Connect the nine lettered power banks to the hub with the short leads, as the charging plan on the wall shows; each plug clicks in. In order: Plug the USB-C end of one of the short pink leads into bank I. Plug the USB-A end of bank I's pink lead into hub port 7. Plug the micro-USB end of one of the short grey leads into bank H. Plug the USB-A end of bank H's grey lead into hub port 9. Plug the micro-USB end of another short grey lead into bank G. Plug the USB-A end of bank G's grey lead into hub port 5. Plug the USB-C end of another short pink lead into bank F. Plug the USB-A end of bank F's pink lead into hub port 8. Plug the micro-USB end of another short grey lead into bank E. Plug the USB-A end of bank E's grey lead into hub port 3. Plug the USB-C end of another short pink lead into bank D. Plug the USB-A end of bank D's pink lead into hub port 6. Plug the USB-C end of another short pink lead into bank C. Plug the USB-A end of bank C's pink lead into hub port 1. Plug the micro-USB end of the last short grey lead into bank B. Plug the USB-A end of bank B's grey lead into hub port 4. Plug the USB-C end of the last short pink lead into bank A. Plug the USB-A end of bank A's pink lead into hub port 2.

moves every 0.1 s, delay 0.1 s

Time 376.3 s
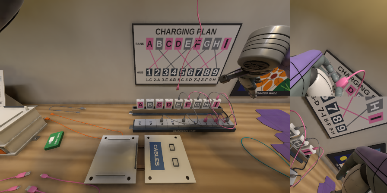C532 R593550333560580493526490596015t515526625i515567625m506544574r490540566e610514259 L525480340560542568575500434004t518466607i518440607m506455563r490457555e448491284 E500533

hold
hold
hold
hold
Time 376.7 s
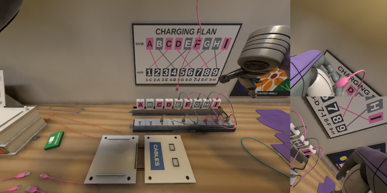C532 R593550333560580493526490596015t515526625i515567625m506544574r490540566e610514259 L525480340560542568575500434004t518466607i518440607m506455563r490457555e448491284 E500533

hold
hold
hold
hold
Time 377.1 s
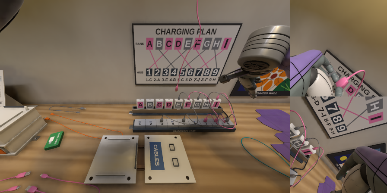C532 R593550333560580493526490596015t515526625i515567625m506544574r490540566e610514259 L525480340560542568575500434004t518466607i518440607m506455563r490457555e448491284 E500533

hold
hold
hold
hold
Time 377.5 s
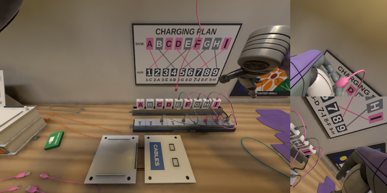C532 R593550333560580493526490596015t515526625i515567625m506544574r490540566e610514259 L525480340560542568575500434004t518466607i518440607m506455563r490457555e448491284 E500533

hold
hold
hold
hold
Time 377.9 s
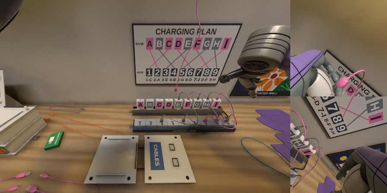C532 R593550333560580493526490596015t515526625i515567625m506544574r490540566e610514259 L525480340560542568575500434004t518466607i518440607m506455563r490457555e448491284 E500533

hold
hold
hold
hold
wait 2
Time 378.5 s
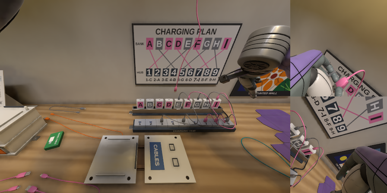C532 R593550333560580493526490596015t515526625i515567625m506544574r490540566e610514259 L525480340560542568575500434004t518466607i518440607m506455563r490457555e448491284 E500533

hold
R489499500500502499500
R475497500499504498500
R457495501498506496500
R443493501498508495500e456478541
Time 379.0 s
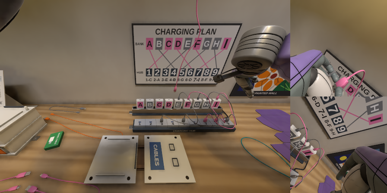C532 R588549333561579491528490595015t515526625i515567625m506544574r490540566e607512263 L525480340560542568575501434004t518466607i518440607m506455563r490457555e448491284 E500533

R435492500497509494500e445477544
R433492500497509494500e436472538
R433493500497509495500e427468530
R434492500498510494500e420466520
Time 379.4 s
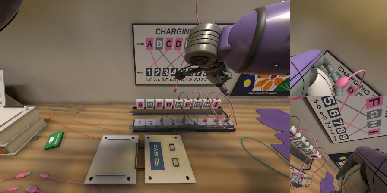C532 R564546333565574481538491592015t515526625i515567625m506544574r490540566e586503279 L525480340560542568575500434004t518466607i518440607m506455563r490457555e448491284 E500533

R436492501497509494500e418474514
R441493504498508495500e423485508
R451496513498506497500e435499508
R463499523e450512510
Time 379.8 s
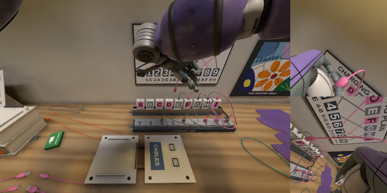C532 R539543333567567469549490586015t515526625i515567625m506544574r490540566e554493285 L525480340560542568575500434004t518466607i518440607m506455563r490457555e448491284 E500533

R475502531500501500500
R480504537e465529513
R482504538e466537514
R483505537e463541510
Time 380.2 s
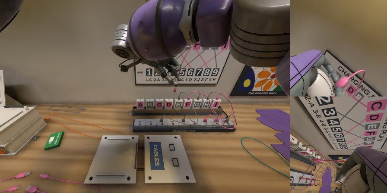C532 R526543344567566466553490584015t515526625i515567625m506544574r490540566e535500290 L525480340560542568575500434004t518466607i518440607m506455563r490457555e448491284 E500533

R487504529500499499500e463537505
R491503520e469529500
R497502510
hold
